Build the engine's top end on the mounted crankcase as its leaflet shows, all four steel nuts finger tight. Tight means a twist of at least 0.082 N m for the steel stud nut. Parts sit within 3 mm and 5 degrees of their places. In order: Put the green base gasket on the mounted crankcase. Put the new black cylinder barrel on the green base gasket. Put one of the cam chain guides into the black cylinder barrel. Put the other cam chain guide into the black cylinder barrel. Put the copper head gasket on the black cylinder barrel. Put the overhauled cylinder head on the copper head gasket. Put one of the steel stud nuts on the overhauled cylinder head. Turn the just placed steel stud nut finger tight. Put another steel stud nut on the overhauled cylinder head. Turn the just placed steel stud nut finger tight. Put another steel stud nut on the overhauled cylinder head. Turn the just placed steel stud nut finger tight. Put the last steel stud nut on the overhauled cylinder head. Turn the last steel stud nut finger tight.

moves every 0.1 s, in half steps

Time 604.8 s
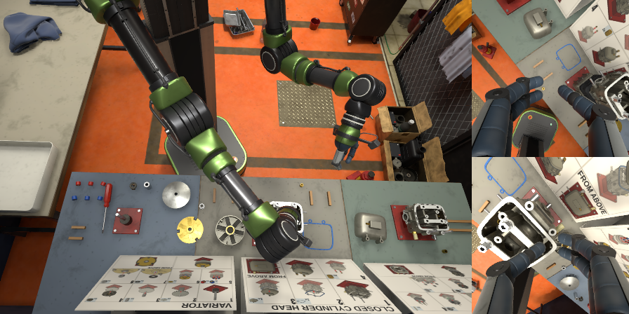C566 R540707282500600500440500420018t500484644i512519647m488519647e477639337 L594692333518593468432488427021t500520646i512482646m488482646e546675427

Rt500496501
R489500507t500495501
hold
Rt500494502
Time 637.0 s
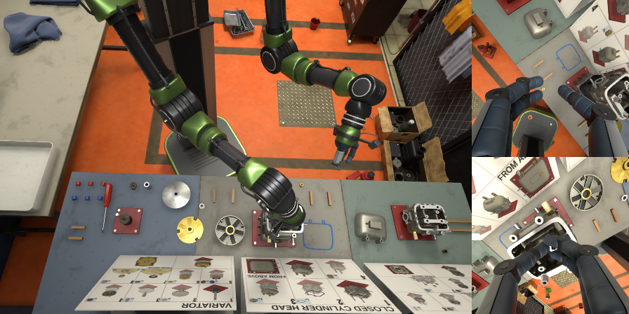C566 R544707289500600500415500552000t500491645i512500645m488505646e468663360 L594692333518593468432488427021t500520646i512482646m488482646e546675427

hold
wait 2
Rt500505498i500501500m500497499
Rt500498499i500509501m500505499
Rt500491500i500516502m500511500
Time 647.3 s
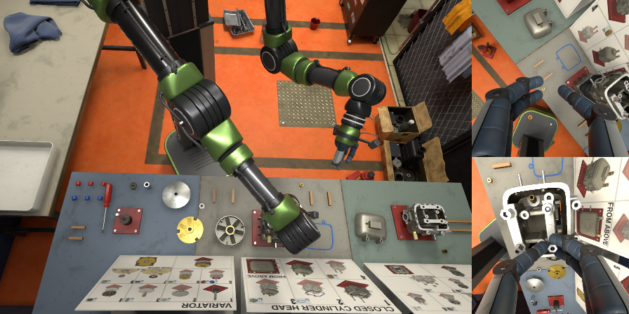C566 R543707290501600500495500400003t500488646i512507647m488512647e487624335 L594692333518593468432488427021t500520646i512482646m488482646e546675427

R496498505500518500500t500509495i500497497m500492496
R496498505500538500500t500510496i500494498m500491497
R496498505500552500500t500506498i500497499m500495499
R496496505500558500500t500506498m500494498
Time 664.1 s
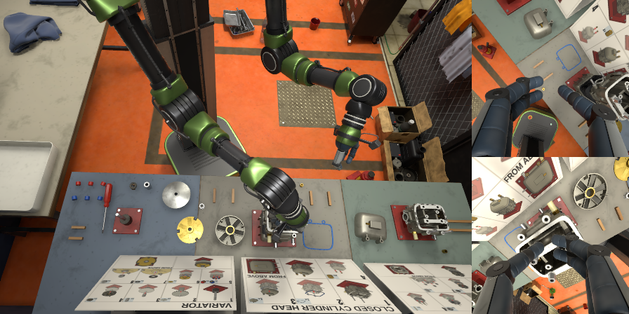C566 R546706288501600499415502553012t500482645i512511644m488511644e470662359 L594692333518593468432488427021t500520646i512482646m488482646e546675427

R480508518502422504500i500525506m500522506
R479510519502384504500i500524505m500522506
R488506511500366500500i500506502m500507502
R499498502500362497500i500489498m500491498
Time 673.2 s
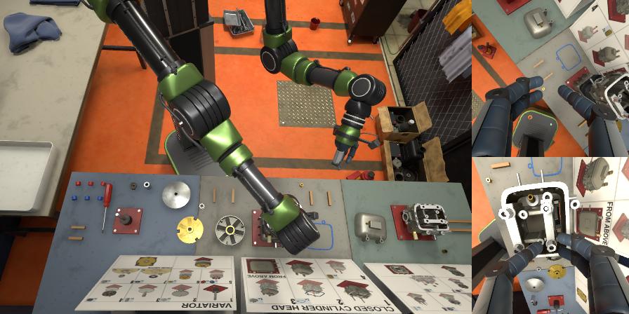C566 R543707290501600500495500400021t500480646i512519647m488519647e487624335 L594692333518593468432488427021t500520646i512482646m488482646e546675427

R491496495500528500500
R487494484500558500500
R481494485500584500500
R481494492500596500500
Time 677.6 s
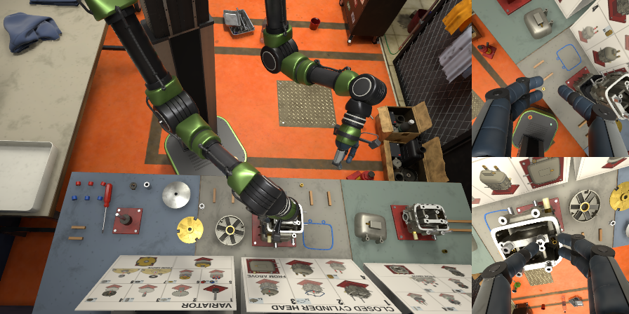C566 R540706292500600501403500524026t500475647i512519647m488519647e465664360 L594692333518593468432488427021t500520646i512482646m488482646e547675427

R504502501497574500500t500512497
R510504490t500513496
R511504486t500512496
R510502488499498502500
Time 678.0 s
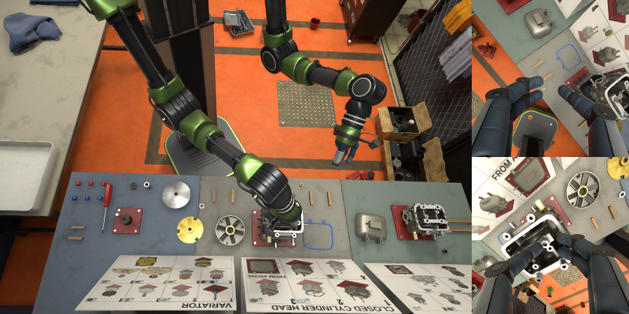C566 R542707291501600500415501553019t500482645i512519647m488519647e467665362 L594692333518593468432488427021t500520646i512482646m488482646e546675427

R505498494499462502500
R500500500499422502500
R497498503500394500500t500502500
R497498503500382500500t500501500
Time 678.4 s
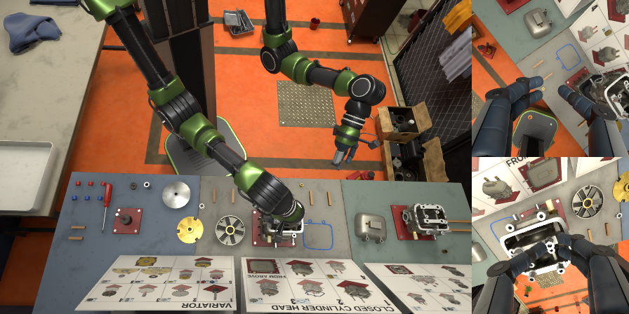C566 R543707290499600500402499521015t500486644i512519647m488519647e468662358 L594692333518593468432488427021t500520646i512482646m488482646e546675427

R499498504501380498500t500499501
R499498504501378498500t500498501
R498496506501378498500t500497501
R498496506501380498500t500495501
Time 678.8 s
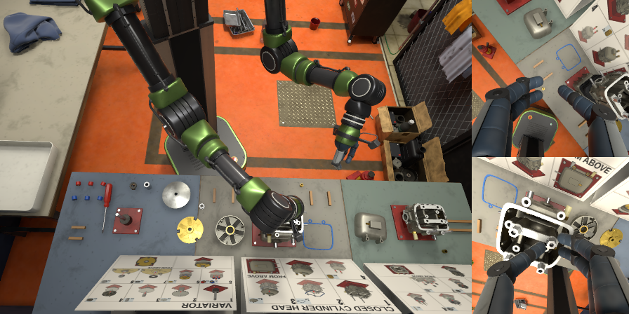C566 R543707291499600499413499451017t500484645i512519647m488519647e472654349 L594692333518593468432488427021t500520646i512482646m488482646e546675427

R496496505501380498500
R496496505501388498500
R496496505503420500500
R496496505503458500500
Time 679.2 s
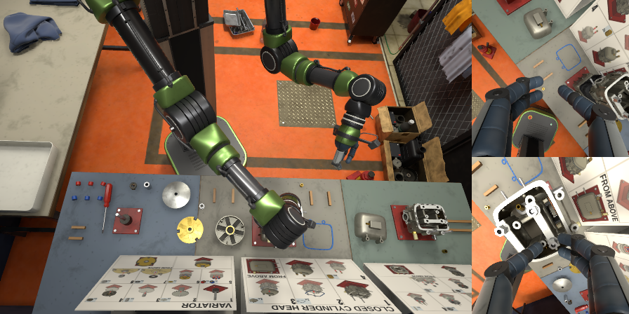C566 R543707291500600500461500408021t500480645i512519647m488519647e480641341 L594692333518593468432488427021t500520646i512482646m488482646e546675427

R496496505
hold
hold
hold
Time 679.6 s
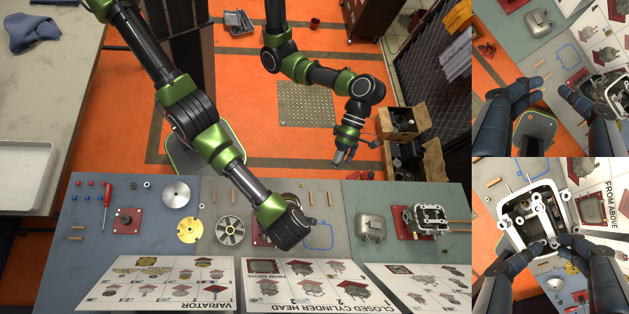C566 R543707291500600500467501406021t500480645i512519647m488519647e481639340 L594692333518593468432488427021t500520646i512482646m488482646e546675427

R490498490500528500500
R484496479500558500500
R478496479500590500500
R478496489500612500500
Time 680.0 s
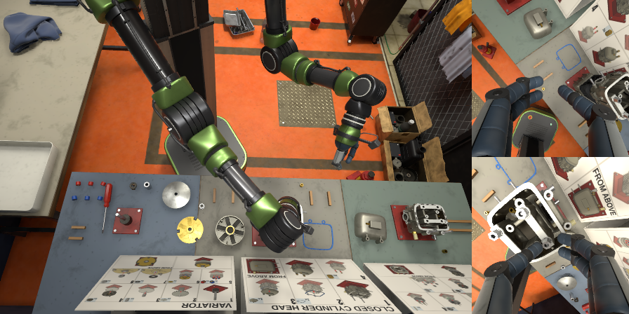C566 R541707288500600500442500418023t500479646i512519647m488519647e477645342 L594692333518593468432488427021t500520646i512482646m488482646e546675427

R480496502500624500500
R484498507498628499500
R487498510498630499500t500506499
R490500510498630499500t500508499
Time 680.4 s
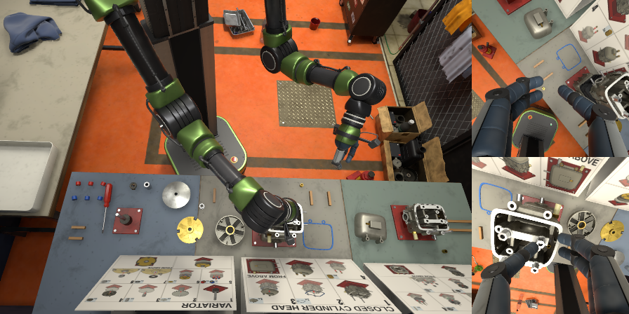C566 R539706290499600501402500479028t500474647i512519647m488519647e468659353 L594692333518593468432488427021t500520646i512482646m488482646e547675427

R491500511498630499500t500510498
R491500511497624500500t500511497
R491500508497588500500t500513497
R489502501t500514496
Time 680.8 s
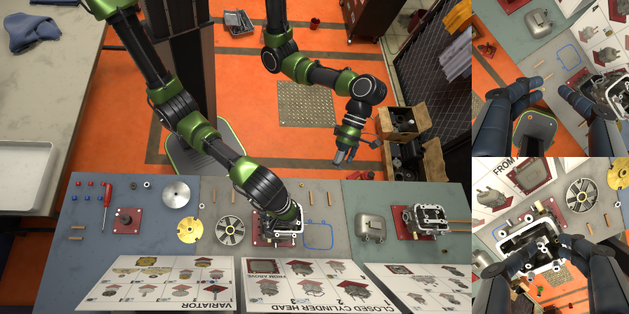C566 R540706292501600501412500548029t500473647i512519647m488519647e465666362 L594692333518593468432488427021t500520646i512482646m488482646e547675427

R491504492t500516496
R496506486t500516495
R509506492500502503500t500516495
R521506499500494503500
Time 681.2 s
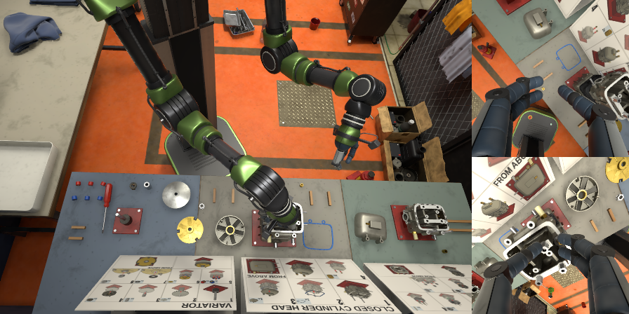C566 R540706289501600500416501554020t500482645i512519647m488519647e466665361 L594692333518593468432488427021t500520646i512482646m488482646e546675427

R519504508500454503500
R511502512500410503500t500506498
R502502510500378500500t500503500
R499502507500364500500t500501501
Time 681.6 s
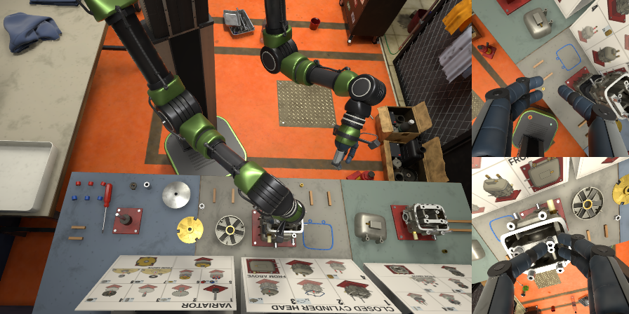C566 R543707290499600500401499516013t500488643i512519647m488519647e468662357 L594692333518593468432488427021t500520646i512482646m488482646e546675427

R496500505500360497500t500499501
R497498503500366497500t500497501
R497496503503406497500t500496501
R499496504503450497500t500495502
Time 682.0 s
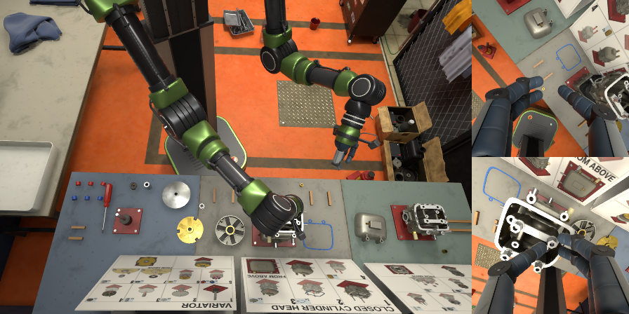C566 R543707291500600499417500444016t500486644i512519647m488519647e473653348 L594692333518593468432488427021t500520646i512482646m488482646e547675427

Rt500495502
Rt500496501
hold
hold
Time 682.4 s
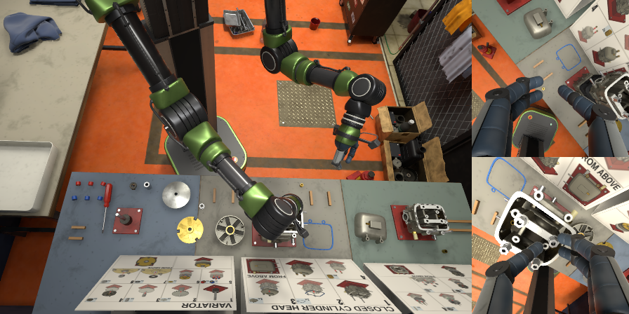C566 R543707291501600500422501438021t500481646i512519647m488519647e473652347 L594692333518593468432488427021t500520646i512482646m488482646e546675427

R496500489500498500500
R492500478
R487498474
R481496479
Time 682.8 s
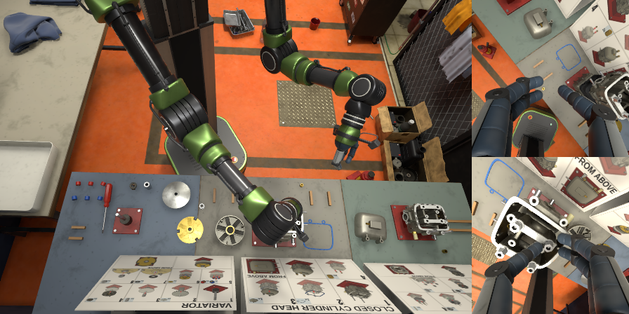C566 R542707288501600500422501437021t500480646i512519647m488519647e474650345 L594692333518593468432488427021t500520646i512482646m488482646e547675427

R479494485499504502500
R476492488499508502500
R481494492500508500500
Rt500508498
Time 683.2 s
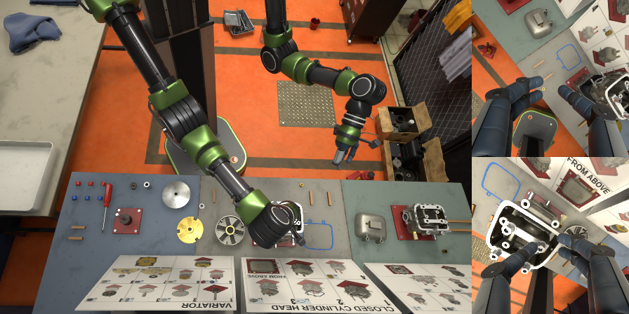C566 R540706286500600500420500440029t500472647i512519647m488519647e473650344 L594692333518593468432488427021t500520646i512482646m488482646e547675427

R488498495500502500500t500511497
Rt500513497
Rt500514496
Rt500516495
R496500502499498502500t500518495
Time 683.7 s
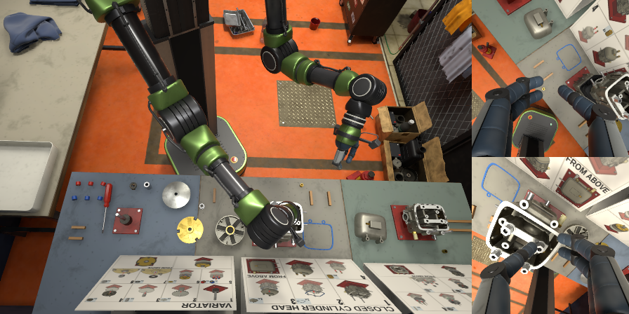C566 R540706286501600500420501440029t500472647i512519647m488519647e472650344 L594692333518593468432488427021t500520646i512482646m488482646e547675427

R507502511499494502500t500519494
R511504515500492500500t500519494
R508504509t500517494
hold
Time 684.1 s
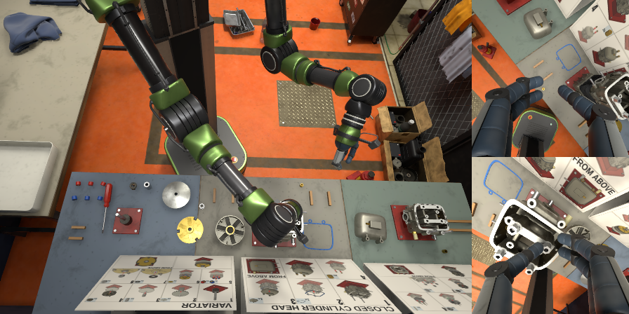C566 R543707288500600500422501437019t500483644i512519647m488519647e474649345 L594692333518593468432488427021t500520646i512482646m488482646e546675427

hold
R493498499t500508497
hold
Rt500506498
Rt500505499
Rt500504499
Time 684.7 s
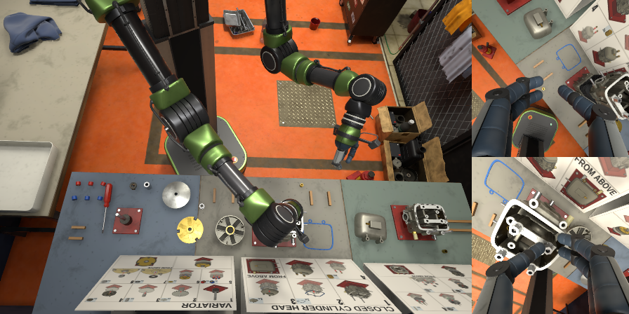C566 R543707288501600500422501437018t500484644i512519647m488519647e474649344 L594692333518593468432488427021t500520646i512482646m488482646e546675427

Rt500504499
R491498498t500504499
R484496494500508500500t500503499
R476496491500518500500
R469496490500530500500t500503499
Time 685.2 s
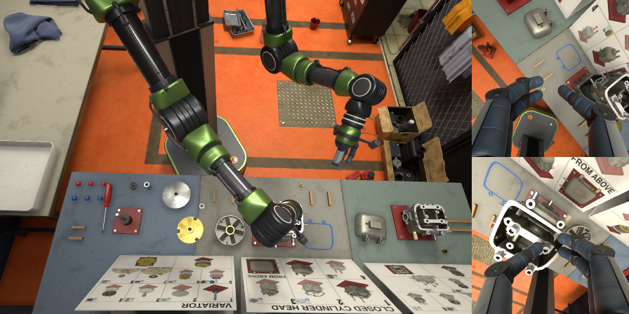C566 R542707287501600500420501440022t500480645i512519647m488519647e473650345 L594692333518593468432488427021t500520646i512482646m488482646e546675427

R466496491499538502500
R467498493499542502500t500508498
R471498497499538502500t500512497
R476500498500526500500t500516496
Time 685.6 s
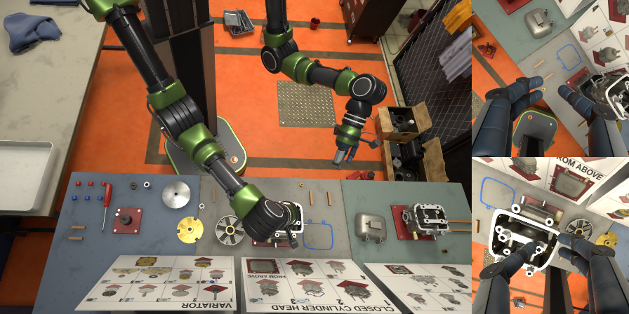C566 R539706287501600500409501459031t500470647i512519647m488519647e469655348 L594692333518593468432488427021t500520646i512482646m488482646e547675427

Rt500519495
Rt500521495
Rt500523494
Rt500525493
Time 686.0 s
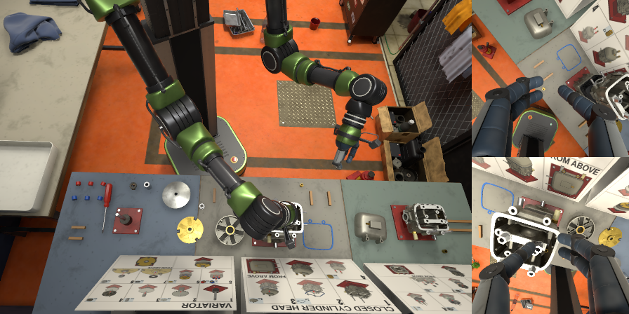C566 R539706287501600500407501464032t500470648i512519647m488519647e468657349 L594692333518593468432488427021t500520646i512482646m488482646e546675427

Rt500527492
R481502498500502503500t500529491
R478504498500514503500t500530490
R474506500500526503500t500531489
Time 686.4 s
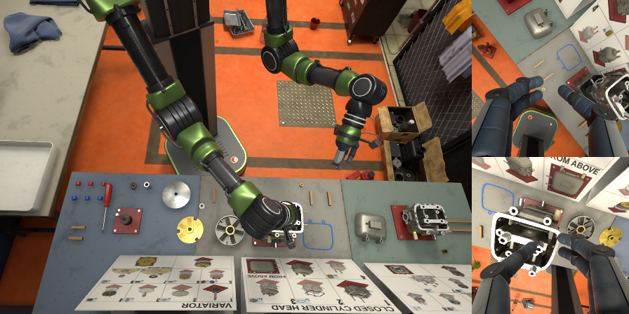C566 R539706287501600500406501466030t500472647i512519647m488519647e468657349 L594692333518593468432488427021t500520646i512482646m488482646e546675427

R471508504500538503500t500531488
R469514513500540503500t500525490
R470512512502532504500t500526489
hold
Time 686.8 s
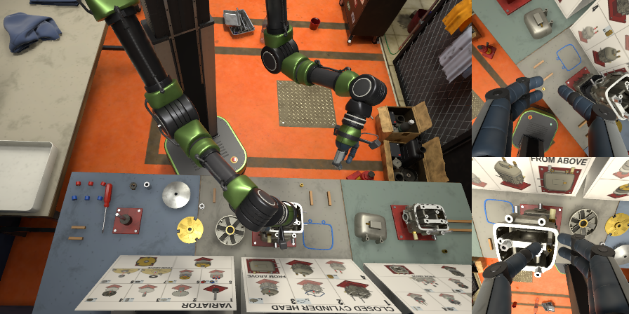C566 R538705287503600499401503488024t500478646i512519647m488519647e465661353 L594692333518593468432488427021t500520646i512482646m488482646e546675427

hold
R475512505501500506500t500527489
hold
Rt500528488
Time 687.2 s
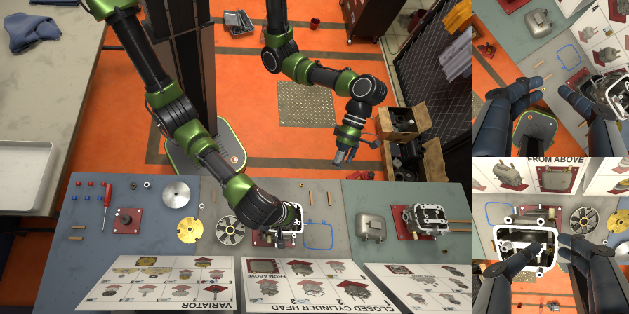C566 R538705287503600499400503491024t500478646i512519647m488519647e465661354 L594692333518593468432488427021t500520646i512482646m488482646e546675427

R479508503
R490500500t500529488
R500490497
R504482495
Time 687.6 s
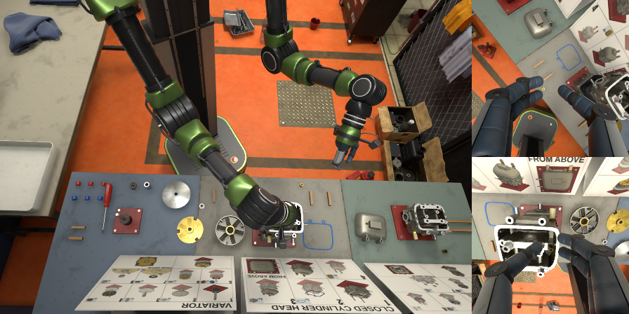C566 R539705287502600500400502490020t500481646i512519647m488519647e466660353 L594692333518593468432488427021t500520646i512482646m488482646e546676427

R504476498500490503500
R502476507500470503500
R508484519499448502500t500491504
R513490526499438502500t500478510
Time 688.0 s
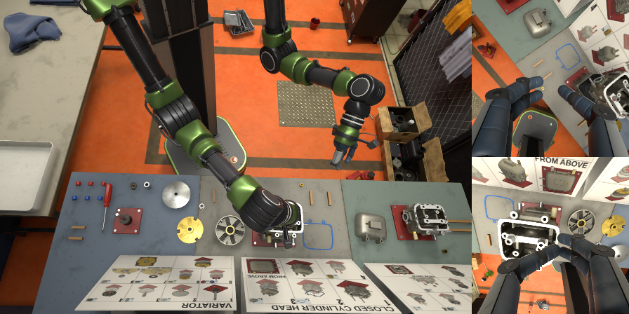C566 R539702288500600500403500476000t500503636i512519647m488519647e469657351 L593692332518593468432488428021t500520646i512482646m488482646e546675427

R512490523500444500500t500478509
R507494516502464501500t500486505
hold
hold
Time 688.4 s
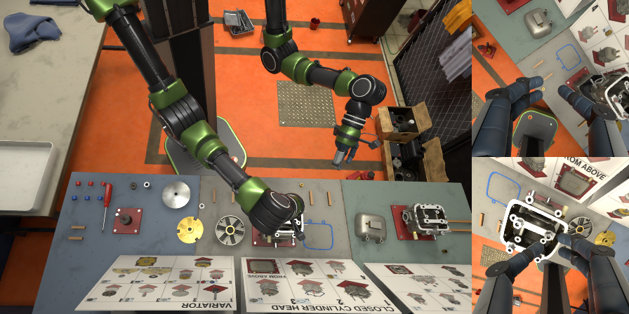C566 R542701290500600500412500452020t500481646i512519647m488519647e471655349 L594692333518593468432488427021t500520646i512482646m488482646e547675427

R496498502t500499500
hold
R499496502t500498500i500502500m500502500 Lt500503500i500496500m500496500
R499482502t500489500i500511500m500511500 Lt500512500i500488500m500488500
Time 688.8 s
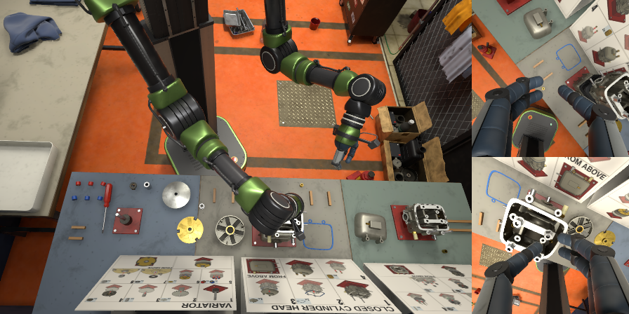C566 R542701291500600500412500452022t500480646i512519647m488519647e471654349 L593692333518593468432488427022t500520646i512481646m488481646e546675427

R495462506498500499500t500481500i500519500m500519500 Lt500520500i500480500m500480500
R476444527495500493500t500476500i500525500m500525500 Lt500525500i500475500m500475500
R452436556490500487500t500480499i500520499m500521499 Lt500519500i500481500m500480500
R423446587484500482500m500513499
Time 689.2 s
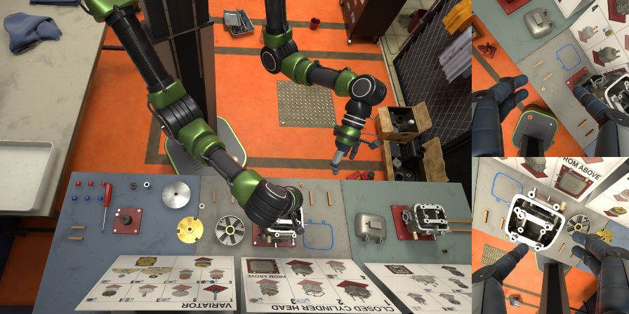C566 R539693294503600497412502452069t500456646i512542647m488542647e468659353 L594692333518593468432488427071t500545646i512457647m488457647e547675427

R404460610478500477500 Li500495500
R393472624476500475500i500502500
R392476629478500474500
R397480622479500475500
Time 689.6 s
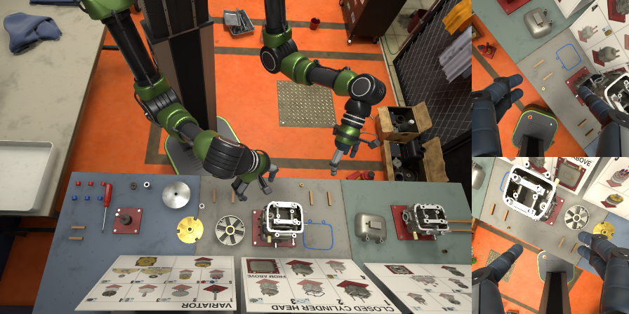C566 R522687313518597484413508451080t500451645i512548646m488548646e450675374 L593692333518593468432488427079t500549646i512452647m488452647e547675427

R407484610481500476500
R427486585484500482500
R448490561489500488500
R469494534
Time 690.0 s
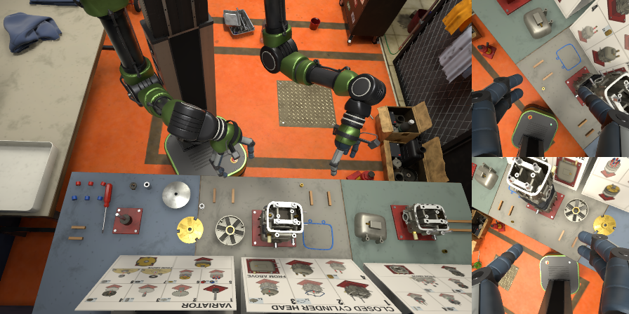C566 R509684329530592474414513450080t500451645i512548647m488548646e434681394 L593692333518593468432488427079t500549646i512452647m488452647e547675427

R486498517
hold
R497500503500500500500
hold
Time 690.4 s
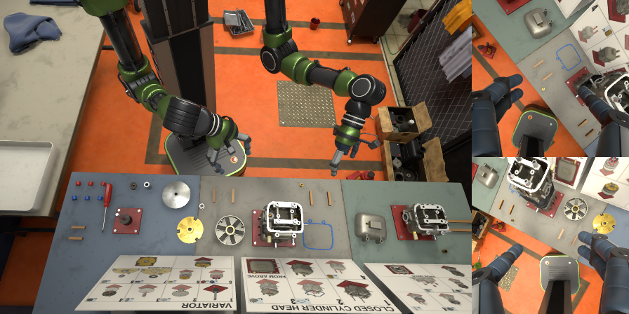C566 R507684330530591473414514450080t500451645i512548647m488548646e432681396 L594692333518593468432488427079t500549646i512452647m488452647e547675427

R497498503
hold
hold
R502500501 L497498500
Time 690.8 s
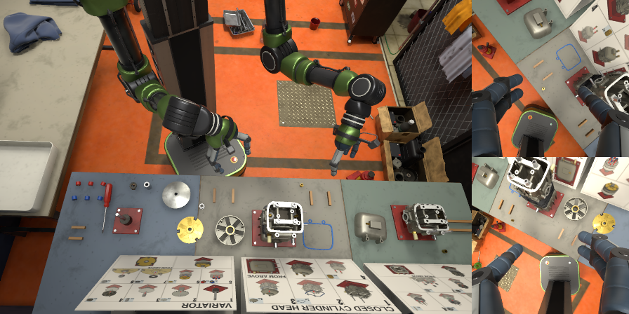C566 R507684331530591473414514450080t500451645i512548647m488548646e432681396 L593692333518593468432488427079t500549646i512452647m488452647e547675427

hold
hold
hold
hold
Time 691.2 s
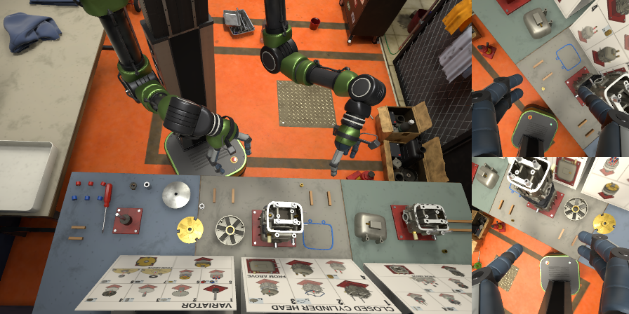C566 R508684330530591473414514450080t500451645i512548647m488548646e432681396 L593692332518593468432488427079t500549646i512452647m488452647e547675427

hold
hold
hold
hold
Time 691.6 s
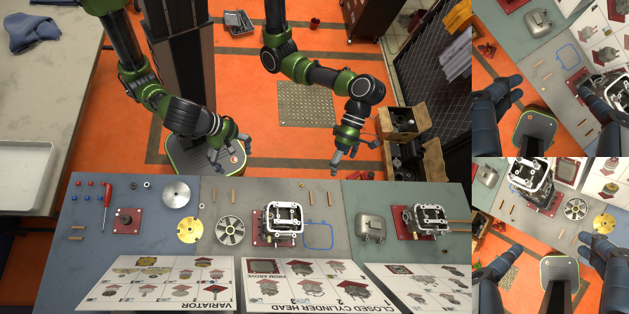C566 R508684331530591473414514450080t500451645i512548647m488548646e432681396 L593692333518593468432488427079t500549646i512452647m488452647e547675427

hold
hold
hold
hold
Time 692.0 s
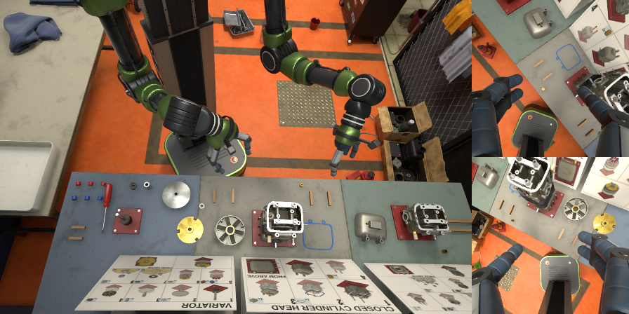C566 R508684331530591473414514450080t500451645i512548647m488548646e432681396 L593692333518593468432488427079t500549646i512452647m488452647e547675427

done
